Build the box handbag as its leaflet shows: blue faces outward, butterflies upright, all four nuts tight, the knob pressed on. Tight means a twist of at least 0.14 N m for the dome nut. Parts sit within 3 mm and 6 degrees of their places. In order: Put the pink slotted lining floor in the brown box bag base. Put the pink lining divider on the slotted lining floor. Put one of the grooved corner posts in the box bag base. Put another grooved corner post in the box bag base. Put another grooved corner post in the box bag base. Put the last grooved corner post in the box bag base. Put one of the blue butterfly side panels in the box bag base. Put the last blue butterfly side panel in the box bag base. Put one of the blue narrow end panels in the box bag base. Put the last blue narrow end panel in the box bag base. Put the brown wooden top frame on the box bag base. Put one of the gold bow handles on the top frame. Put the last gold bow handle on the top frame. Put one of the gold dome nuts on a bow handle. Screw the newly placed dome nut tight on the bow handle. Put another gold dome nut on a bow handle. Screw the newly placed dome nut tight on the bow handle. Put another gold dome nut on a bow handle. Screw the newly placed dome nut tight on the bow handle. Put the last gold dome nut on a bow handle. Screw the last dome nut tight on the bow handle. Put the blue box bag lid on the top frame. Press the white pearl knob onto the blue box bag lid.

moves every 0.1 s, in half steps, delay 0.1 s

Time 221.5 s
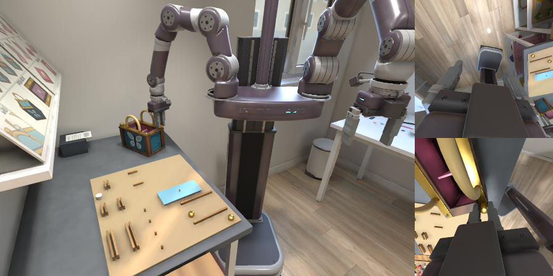C526 R442609503501600499568500573020e468489490 L604562377500600499400500499094e607463432

R500500500500610500500
R500500500500612500500
R500500500500612500500
R500500500500612500500
R500500500501612502500e505502497
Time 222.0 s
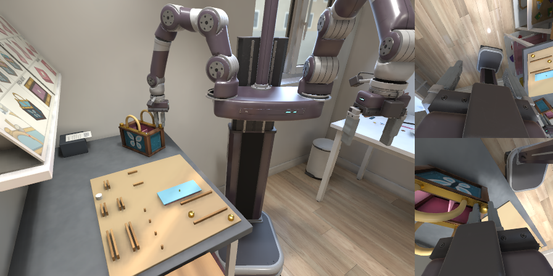C526 R442609503501600499598499481020e468488491 L604562377500600499400500499094e607463432

R500500500501614502500
R500500500500614500500
R500500500500612500500
R500500500500612500500
R500500500500598500510
